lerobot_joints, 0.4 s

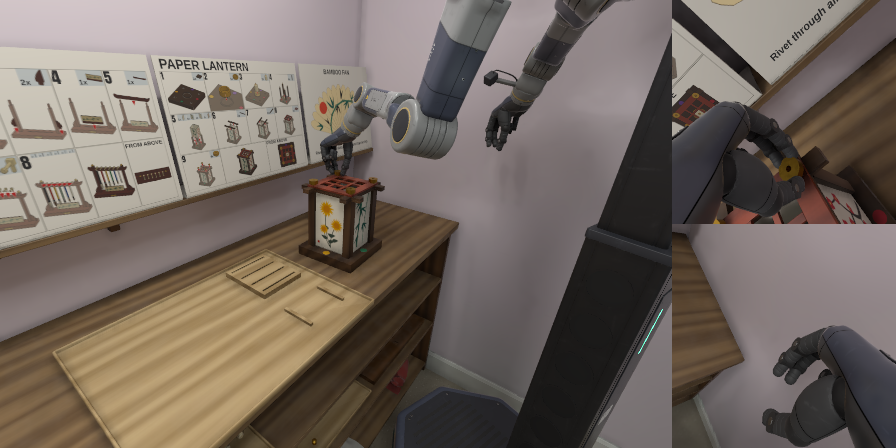R joints -97 76 139 132 -24 -33 -30, 303 -199 328, 0 0 -100, 83 -56 0, 34, tips 15 23 125, 24 71 126, 6 71 125, -10 40 67, -21 39 60. L joints 13 21 -33 74 -11 -62 39, 565 160 231, 0 0 -100, -97 -26 0, 16, tips 17 -30 124, 24 -62 125, 6 -61 125, -9 -40 61, -21 -40 55. Torso joints 836. Base. Camera -255 693 498, 76 -49 -41, -53 -85 3
{"right_j1.pos": -96.9, "right_j2.pos": 75.7, "right_j3.pos": 139.3, "right_j4.pos": 131.6, "right_j5.pos": -23.9, "right_j6.pos": -32.9, "right_j7.pos": -30.3, "right_grip.pos": 35, "right_thumb_x.pos": 14.9, "right_thumb_y.pos": 22.6, "right_thumb_z.pos": 124.6, "right_index_x.pos": 23.8, "right_index_y.pos": 71.3, "right_index_z.pos": 125.5, "right_middle_x.pos": 6.3, "right_middle_y.pos": 71.2, "right_middle_z.pos": 125.1, "right_ring_x.pos": -9.8, "right_ring_y.pos": 40.2, "right_ring_z.pos": 66.6, "right_little_x.pos": -21.2, "right_little_y.pos": 39.2, "right_little_z.pos": 59.9, "left_j1.pos": 13.2, "left_j2.pos": 21.2, "left_j3.pos": -33.1, "left_j4.pos": 73.7, "left_j5.pos": -10.9, "left_j6.pos": -61.6, "left_j7.pos": 38.8, "left_grip.pos": 17, "left_thumb_x.pos": 17.5, "left_thumb_y.pos": -30.4, "left_thumb_z.pos": 124.4, "left_index_x.pos": 23.8, "left_index_y.pos": -61.9, "left_index_z.pos": 125.4, "left_middle_x.pos": 5.6, "left_middle_y.pos": -61.4, "left_middle_z.pos": 125.3, "left_ring_x.pos": -9.4, "left_ring_y.pos": -39.9, "left_ring_z.pos": 60.8, "left_little_x.pos": -20.9, "left_little_y.pos": -39.8, "left_little_z.pos": 55.2, "t1.pos": 835.9, "forward.pos": 0.0, "left.pos": 0.0, "turn_left.pos": 0.0}

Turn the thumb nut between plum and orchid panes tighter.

{"right_j1.pos": -96.9, "right_j2.pos": 75.6, "right_j3.pos": 139.3, "right_j4.pos": 131.6, "right_j5.pos": -23.8, "right_j6.pos": -33.0, "right_j7.pos": -30.3, "right_grip.pos": 35, "right_thumb_x.pos": 15.0, "right_thumb_y.pos": 22.8, "right_thumb_z.pos": 124.6, "right_index_x.pos": 23.7, "right_index_y.pos": 70.9, "right_index_z.pos": 125.5, "right_middle_x.pos": 6.3, "right_middle_y.pos": 70.7, "right_middle_z.pos": 125.0, "right_ring_x.pos": -9.9, "right_ring_y.pos": 41.1, "right_ring_z.pos": 66.1, "right_little_x.pos": -21.3, "right_little_y.pos": 39.1, "right_little_z.pos": 59.7, "left_j1.pos": 23.4, "left_j2.pos": 21.6, "left_j3.pos": -35.0, "left_j4.pos": 73.6, "left_j5.pos": 15.5, "left_j6.pos": -54.3, "left_j7.pos": -5.2, "left_grip.pos": 0, "left_thumb_x.pos": 16.9, "left_thumb_y.pos": -61.3, "left_thumb_z.pos": 111.2, "left_index_x.pos": 20.8, "left_index_y.pos": -45.1, "left_index_z.pos": 119.4, "left_middle_x.pos": 5.5, "left_middle_y.pos": -46.8, "left_middle_z.pos": 118.0, "left_ring_x.pos": -10.3, "left_ring_y.pos": -40.8, "left_ring_z.pos": 57.5, "left_little_x.pos": -21.0, "left_little_y.pos": -40.8, "left_little_z.pos": 52.5, "t1.pos": 835.9, "forward.pos": 0.0, "left.pos": 0.0, "turn_left.pos": 0.0}
